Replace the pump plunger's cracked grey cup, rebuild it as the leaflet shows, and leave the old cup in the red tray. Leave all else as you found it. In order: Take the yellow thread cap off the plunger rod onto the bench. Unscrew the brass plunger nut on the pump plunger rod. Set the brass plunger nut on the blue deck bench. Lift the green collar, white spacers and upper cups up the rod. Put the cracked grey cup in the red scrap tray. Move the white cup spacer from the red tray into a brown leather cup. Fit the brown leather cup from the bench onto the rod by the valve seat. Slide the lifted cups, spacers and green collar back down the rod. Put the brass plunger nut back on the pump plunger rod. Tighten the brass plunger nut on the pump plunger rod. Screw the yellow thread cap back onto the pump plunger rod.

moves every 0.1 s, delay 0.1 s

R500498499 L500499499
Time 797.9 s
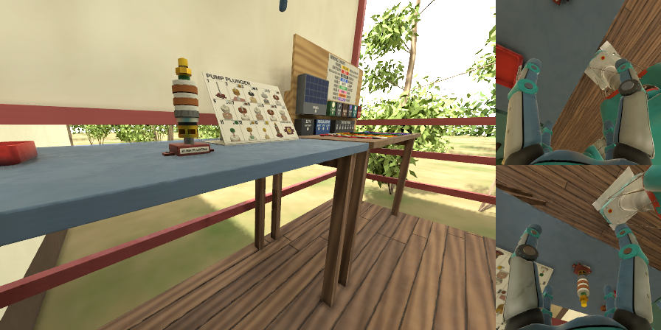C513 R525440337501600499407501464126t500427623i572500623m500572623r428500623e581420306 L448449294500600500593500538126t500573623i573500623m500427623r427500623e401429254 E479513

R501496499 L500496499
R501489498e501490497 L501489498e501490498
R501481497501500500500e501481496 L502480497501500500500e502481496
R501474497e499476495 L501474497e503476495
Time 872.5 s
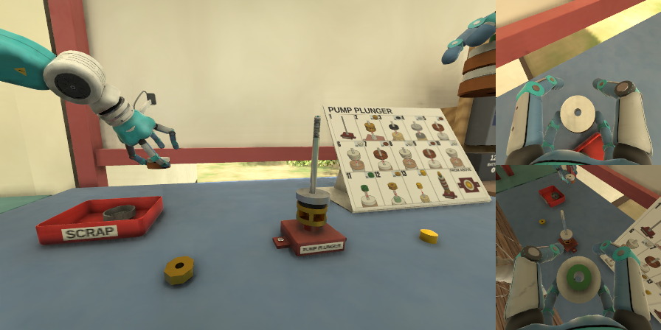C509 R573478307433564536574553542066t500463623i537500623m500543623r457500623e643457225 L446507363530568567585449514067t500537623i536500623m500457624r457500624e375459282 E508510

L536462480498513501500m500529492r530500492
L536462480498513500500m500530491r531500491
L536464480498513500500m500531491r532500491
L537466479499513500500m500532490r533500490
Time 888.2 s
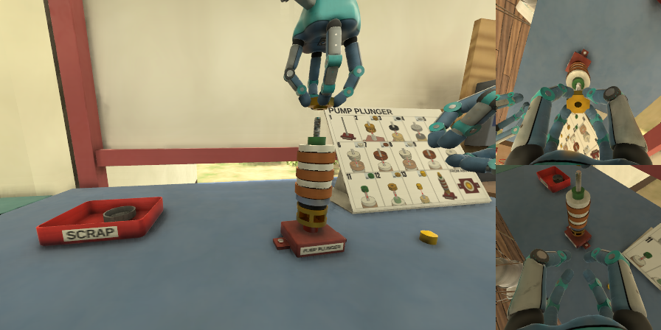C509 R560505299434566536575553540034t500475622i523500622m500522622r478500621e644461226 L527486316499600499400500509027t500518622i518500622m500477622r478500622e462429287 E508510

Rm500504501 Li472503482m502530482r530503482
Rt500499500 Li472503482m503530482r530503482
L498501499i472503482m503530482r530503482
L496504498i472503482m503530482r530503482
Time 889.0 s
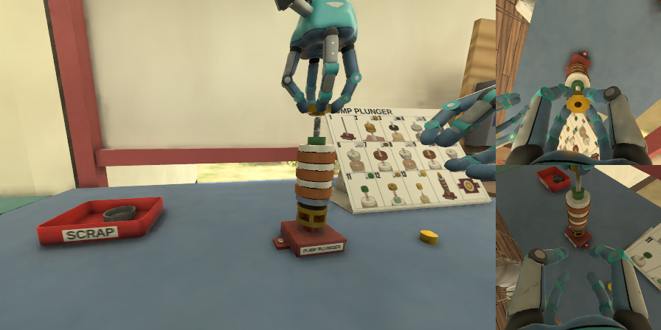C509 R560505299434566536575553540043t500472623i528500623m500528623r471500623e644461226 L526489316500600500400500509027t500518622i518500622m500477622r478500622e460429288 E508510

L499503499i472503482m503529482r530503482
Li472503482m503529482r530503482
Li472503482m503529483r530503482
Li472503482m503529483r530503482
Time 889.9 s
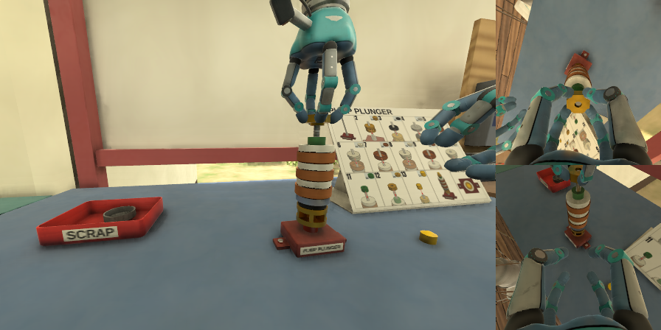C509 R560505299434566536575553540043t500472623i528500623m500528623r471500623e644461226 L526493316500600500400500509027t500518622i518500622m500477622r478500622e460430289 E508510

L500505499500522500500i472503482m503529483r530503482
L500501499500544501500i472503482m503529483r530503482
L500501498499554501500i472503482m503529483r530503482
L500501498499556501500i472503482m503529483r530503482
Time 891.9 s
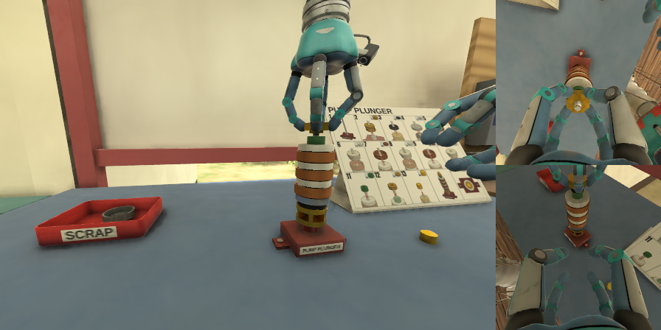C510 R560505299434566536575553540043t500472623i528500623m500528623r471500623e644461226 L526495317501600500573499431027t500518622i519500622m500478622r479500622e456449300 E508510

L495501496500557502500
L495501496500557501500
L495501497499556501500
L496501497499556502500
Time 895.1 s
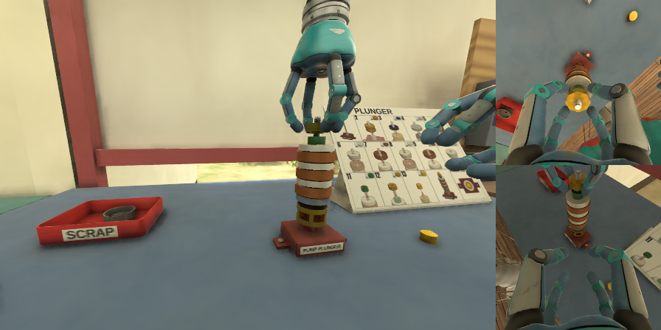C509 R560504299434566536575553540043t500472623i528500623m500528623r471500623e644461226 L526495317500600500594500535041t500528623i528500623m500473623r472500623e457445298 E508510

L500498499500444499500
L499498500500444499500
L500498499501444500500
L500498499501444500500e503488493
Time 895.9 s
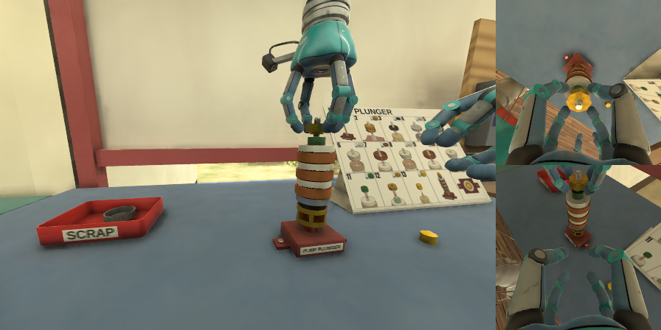C509 R560505299434566536575553540043t500472623i528500623m500528623r471500623e644461226 L526495317500600500466500594041t500528623i528500623m500473623r472500623e459437294 E508510

L500499499501444500500t500495500i494500500m500505500r504500500
L499498499501448500500t500495500i494500500
L500498499500467499500t500495500i494500500m500505500r504500500
L500498500500488499500t500495500i494500500m500505500r504500501
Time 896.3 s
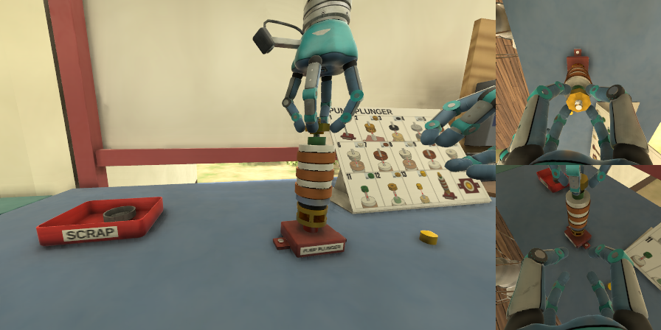C509 R560505299434566536575553540043t500472623i528500623m500528623r471500623e644461226 L526495317500600500409500541032t500522623i522500624m500477623r476500623e460433291 E508510

L500499500500498500500t500499500i498500500m500505500r504500501
Li499500499m500500499r505500500
L500499500500504500500t500490496i485500494m500513495r512500495
L500500500500523500500t500481491i474500486m500523488r522500488
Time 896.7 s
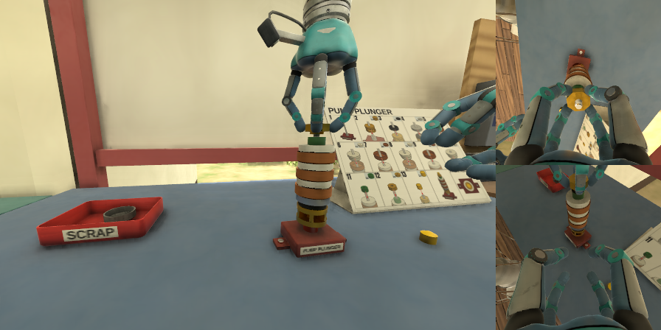C509 R560505299434566536575553540043t500472623i528500623m500528623r471500623e644461226 L526495317500600500408500540031t500522624i522500624m500478624r478500624e460433291 E508510

L500499499500544500500i474500486m500524488r522500488
L500499499500554501500t500482490i473500484m500525486r523500487
L500499499500556501500t500483491i475500486m500523487r521500488
L500499499500557500500m500523488
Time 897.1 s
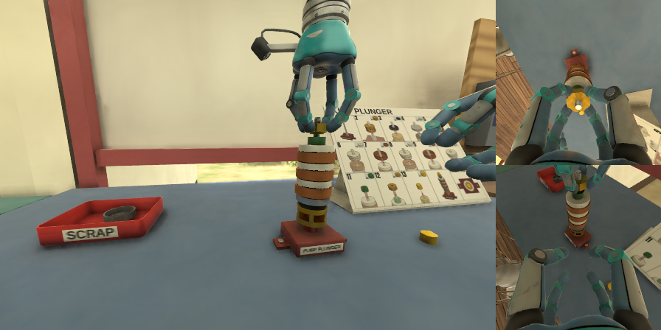C509 R560505299434566536575553540043t500472623i528500623m500528623r471500623e644461226 L526495317500600500450500586027t500520623i520500623m500479623r479500623e459437294 E508510

L500499499499557500500
L500499498499556501500
L500499498500556501500
L500499498500557500500e498505503
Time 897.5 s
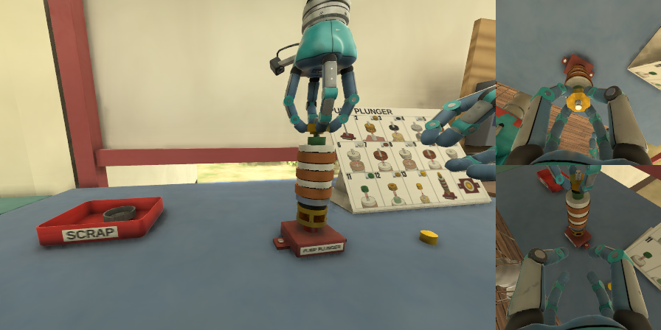C509 R560505299434566536575553540043t500472623i528500623m500528623r471500623e644461226 L526495317500600500531500595027t500520623i520500623m500479623r479500623e458442297 E508510

L500499498500557500500t500481490i472500484m501526486r524500487
L500499498500556501500t500479488i470500481m501528483r526500484
L500499498499556501500t500477487i467500479m501531481r529500482
L500499498499557500500m501531481
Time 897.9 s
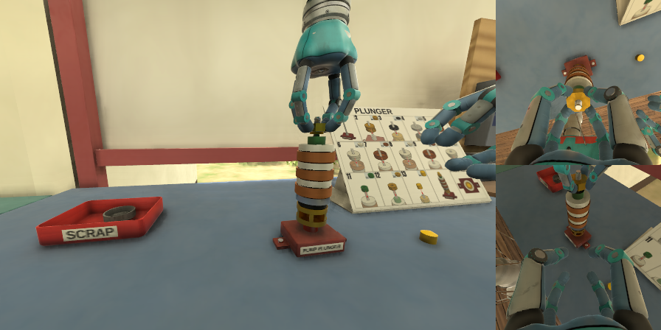C509 R560504299434566536575553540043t500472623i528500623m500528623r471500623e644461226 L526495317500600500595500532027t500520623i520500623m500479623r479500622e457445298 E508510

L500499498499557500500m501531481
L500499498500557500500m501531481
L500499498500556501500
L500499498500556501500
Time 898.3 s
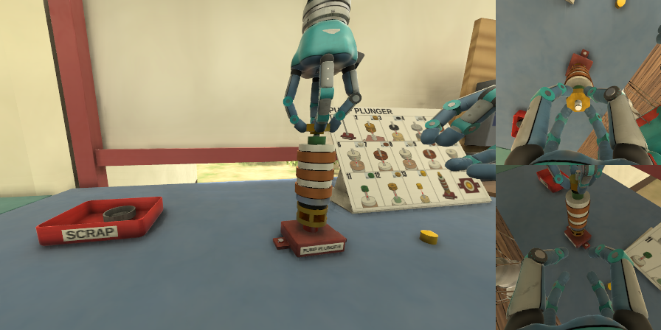C509 R560504299434566536575553540043t500472623i528500623m500528623r471500623e644461226 L526495317501600500591500459027t500520623i520500623m500479623r479500622e457448300 E508510

L500499498499557501500
L500499498499557500500
L500499498500556500500
L500499498500556500500
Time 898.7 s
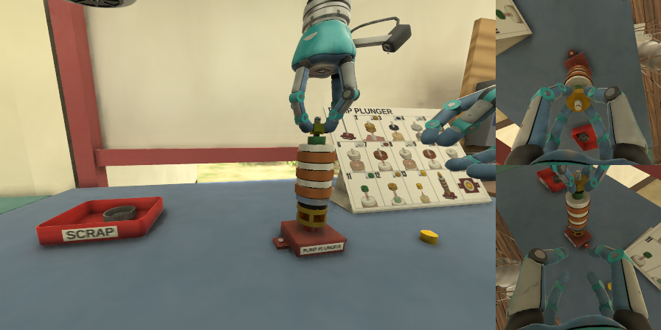C509 R560504299434566536575553540043t500472623i528500623m500528623r471500623e644461226 L526495317501600500531500405027t500520623i520500623m500479623r479500622e457452301 E508510

L500499498500557501500t500480489i471500482m501528484r526500485
L500499498500557501500t500479488i469500480m501530482r528500483
L500499498500556501500t500478487i468500479m501531481r529500482
L500499498500556501500m501531480
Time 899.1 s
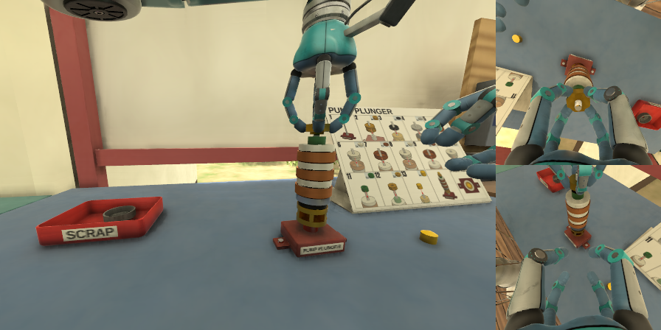C509 R560504299434566536575553540043t500472623i528500623m500528623r471500623e644461226 L526495317500600500450500413027t500520623i520500623m500479623r479500622e457454302 E508510

L500499498500553500500t500483491i474500486m501525487r523500488
L500499498500533500500t500494498i491500497m500509497r508500497
L500499498500512500500t500501500i501500500m500499500r499500500
Lt500502500i502500500m500498500r498500500
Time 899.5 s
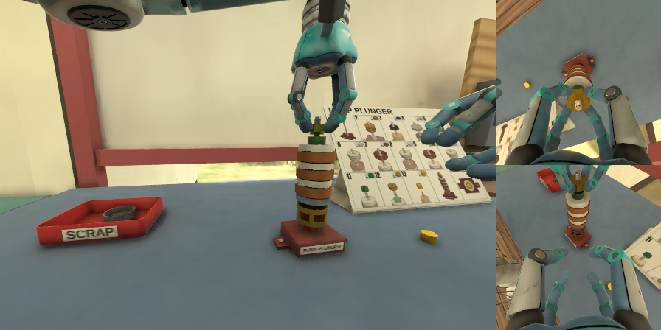C509 R560504299434566536575553540043t500472623i528500623m500528623r471500623e644461226 L526495317500600500410500457029t500520623i520500624m500478623r478500623e458455302 E508510

Lt500503500i503500500m500497500r498500500
Lt500504500i504500500m500497500r497500500
Lt500505500i506500500m500495500r495500500
Lm500497500r495500500
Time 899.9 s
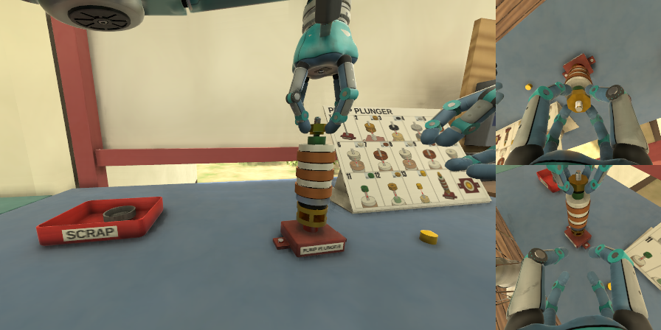C509 R560504299434566536575553540043t500472623i528500623m500528623r471500623e644461226 L526495317500600500410500457038t500525623i525500624m500474623r474500623e458456302 E508510

Lr498500500
L500498500500485500500
L500498500500463500500r501500500
L500498499500448500500
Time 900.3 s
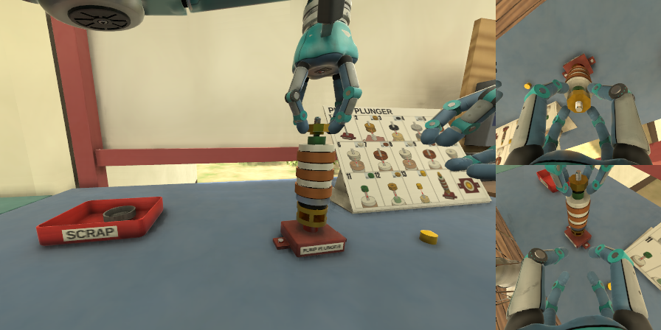C509 R560504299434566536575553540043t500472623i528500623m500528623r471500623e644461226 L526495317500600500423500436041t500527623i528500624m500473623r472500623e458455302 E508510

L500498499501444500500
L500498499501444500500e499493498
L499498499500444499500
L499499500500443499500
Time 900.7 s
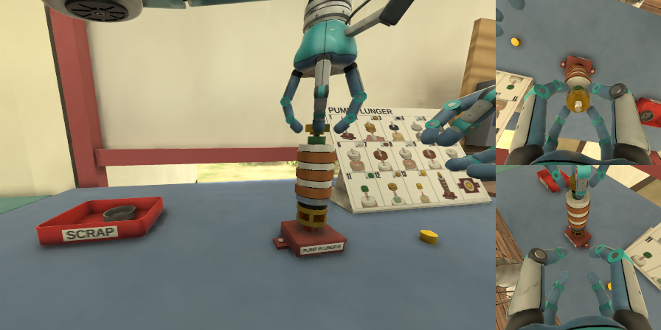C509 R560504299434566537575553540043t500472623i528500623m500528623r471500623e644461226 L526495317500600500496500400041t500527623i528500624m500473623r472500623e457452301 E508510

L500499500500443500500
L501498499501444500500
L500498498501444500500e499489496
L499498499501444499500
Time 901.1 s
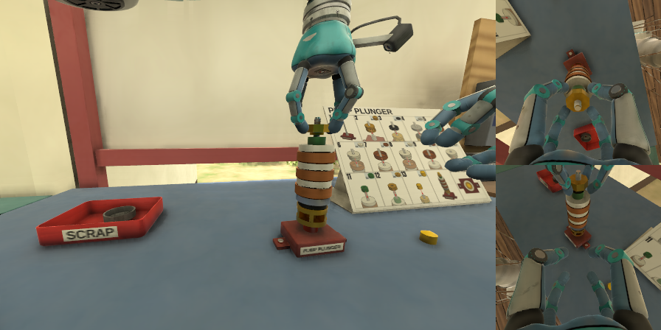C509 R560505299434566536575553540043t500472623i528500623m500528623r471500623e644461226 L526495317500600500572500430041t500527623i528500624m500473623r472500623e457449300 E508510

L500498500500444499500
L500499500500444499500
L500499499500444500500
L499498499501444500500
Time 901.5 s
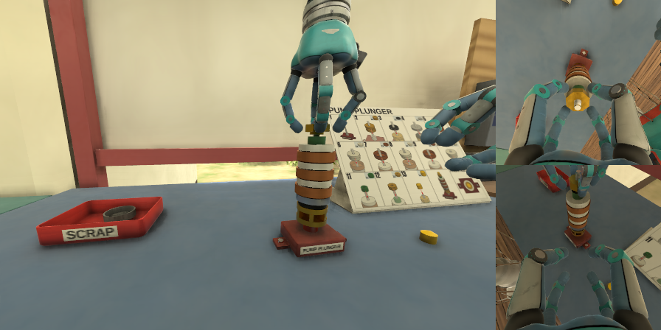C509 R560504299434566536575553540043t500472623i528500623m500528623r471500623e644461226 L526495317500600500600500495041t500527623i528500624m500473623r472500623e457446299 E508510

L499498499501443500500
L500498499501444499500
L500499499500444499500
L500499500500444500500
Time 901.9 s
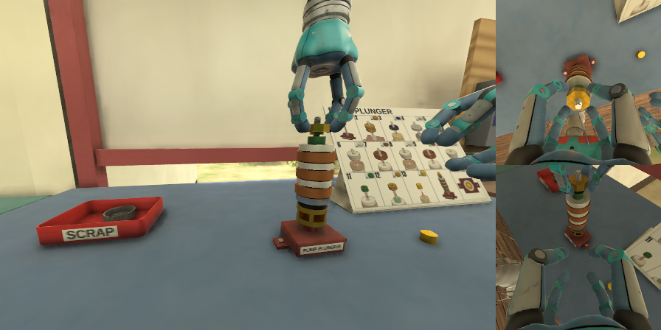C509 R560504299434566536575553540043t500472623i528500623m500528623r471500623e644461226 L526495317500600500562500578041t500527623i528500624m500473623r472500623e457443297 E508510

L500498500500444500500
L500498499501444499500
L500498499501444499500e502488493
L499498499500444500500
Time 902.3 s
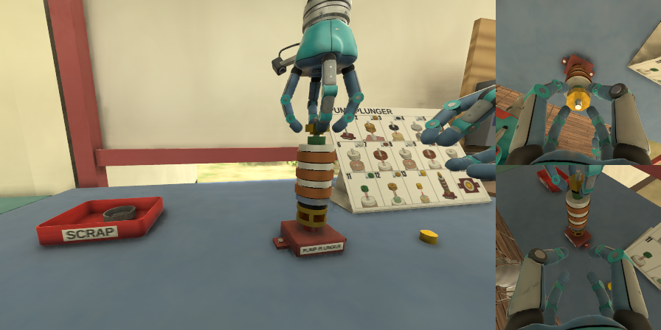C509 R560504299434566536575553540043t500472623i528500623m500528623r471500623e644461226 L526495317500600500484500599041t500527623i528500624m500473623r472500623e458438295 E508510

L500498499500444500500t500499500i498500500m500502500r501500500
L500499499501444499500t500495500i494500500m500506500r505500500
L500499500501444499500
L500498500500458499500t500495500i493500500m500506500r505500500
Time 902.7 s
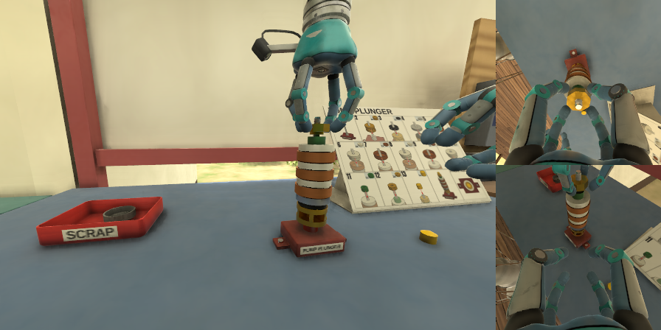C509 R560504299434566536575553540043t500472623i528500623m500528623r471500623e644461226 L526495317500600500422500563036t500525623i525500624m500475624r474500623e459434292 E508510

L500498499500480500500t500495500i493500499m500501499r505500500
Lt500499500i498500499r505500500
Lt500498499i496500498m500504498r502500499
Lt500489495i483500492m500517493r514500493
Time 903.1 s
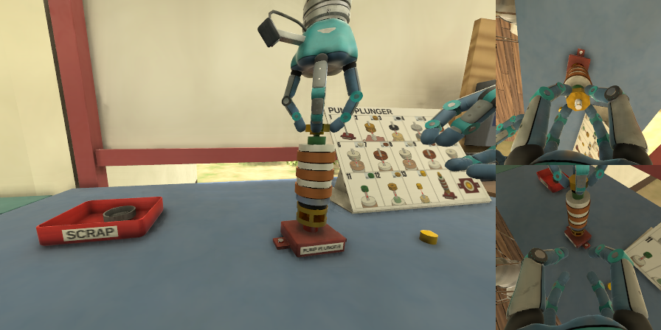C509 R560504299434566536575553540043t500472623i528500623m500528623r471500623e644461226 L526495317500600500408500539032t500522624i522500624m500477623r478500624e460433291 E508510

L500499499500515500500t500483492i474500487m500525488r523500488
L500498499500537500500t500483492i475500487m500524488r523500488
L500498499499552501500
L500498499499556501500m500523489
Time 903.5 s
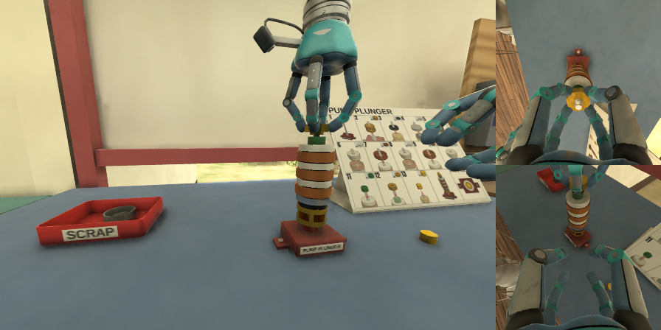C509 R560504299434566536575553540043t500472623i528500623m500528623r471500623e644461226 L526495317500600500435500576028t500521623i520500623m500479623r479500623e459436293 E508510

L500498499500556500500
L500498499500556500500
L500499498500557501500
L500499498500556501500
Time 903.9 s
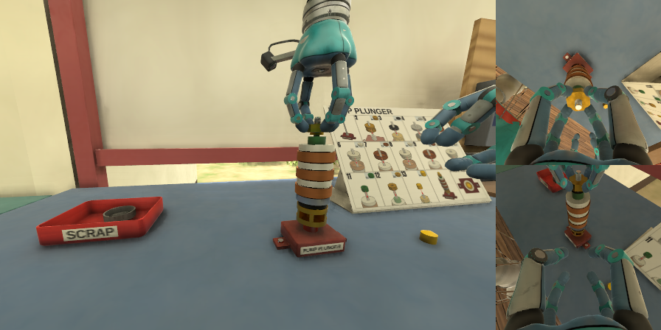C509 R560504299434566536575553540043t500472623i528500623m500528623r471500623e644461226 L526495317500600500502500600028t500521623i520500623m500479623r479500623e458440296 E508510

L500499498499556500500
L500499498499556500500t500483491i474500486m500524487r523500487
L500499498500557501500e499506503
L500498498500557501500t500481489i472500483m500527485r526500485
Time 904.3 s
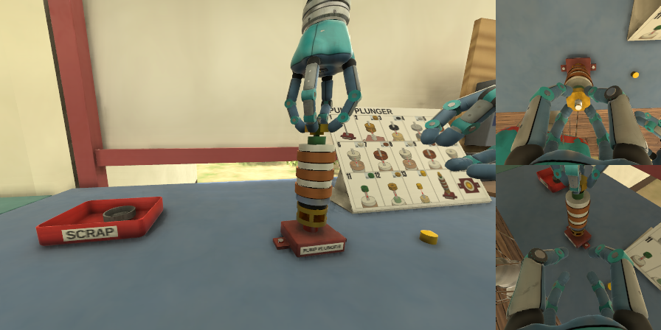C509 R560504299434566536575553540043t500472623i528500623m500528623r471500623e644461226 L526495317500600500575500566028t500520623i521500623m500479623r479500622e457444298 E508510

L500498498500557500500t500479488i469500481m500530482r528500483
L500499498499556500500t500481490i471500483m500527485r525500486
L500498498500556500500t500479488i469500480m500530482r528500483
L500498498500557501500i468500479m500531481r529500482
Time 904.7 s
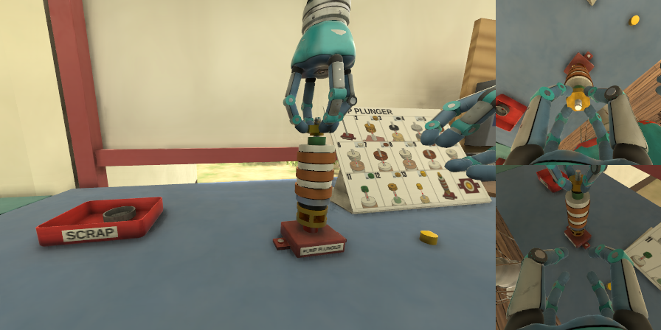C509 R560505299434566536575553540043t500472623i528500623m500528623r471500623e644461226 L526495317500600500598500478027t500520623i520500623m500479623r480500622e457448300 E508510

L500498498500557500500
L500498498499556500500
L500498498499556500500
L500499498500557501500
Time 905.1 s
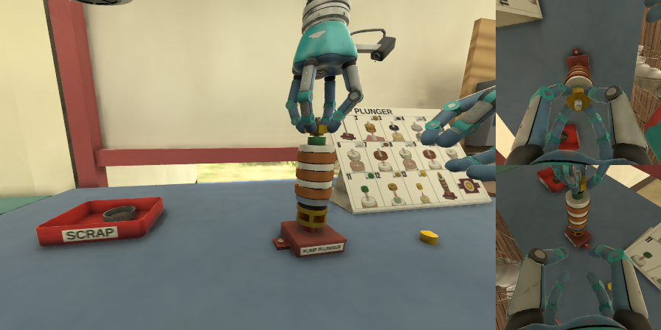C509 R560505299434566536575553540043t500472623i528500623m500528623r471500623e644461226 L526495317500600500549499413027t500520623i520500623m500479623r480500622e457451301 E508510

L500498498500557501500
L500498498500557500500t500482490i472500484m501527485r525500486
L500499498499556500500t500480489i469500481m501530482r528500483
L500499498499556500500t500479488i468500480m501531481r530500482
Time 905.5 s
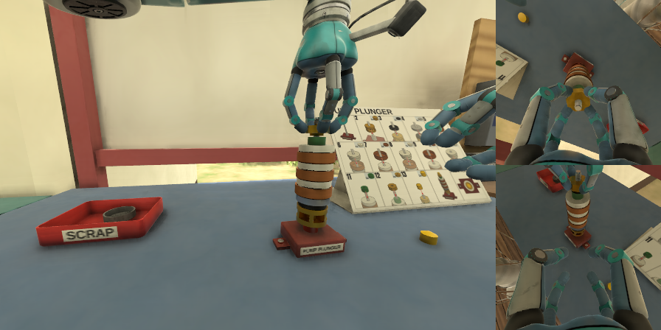C509 R560505299434566536575553540043t500472623i528500623m500528623r471500623e644461226 L526495317501600500477500403027t500520623i520500623m500479623r479500622e457454302 E508510

L500498498500556501500m501531481
L500498498500556501500i470500481m501530482r528500482
L500499498500542500500t500490495i484500493m500516493r515500493
L500498498500520500500t500501500i500500501m500500501r501500500
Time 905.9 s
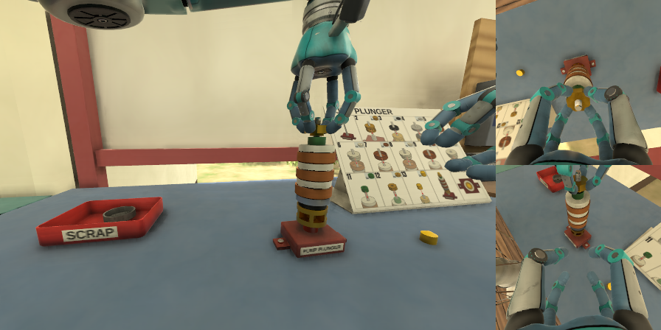C509 R560505299434566536575553540043t500472623i528500623m500528623r471500623e644461226 L526495317500600500414500449027t500520623i520500623m500479623r479500622e458456302 E508510

Lt500502500i501500500m500499500r499500500
Lt500502500i502500500m500498500r498500500
L500499498t500503499i503500499m500497499r497500499
Lt500504500i506500499m500495499r496500499
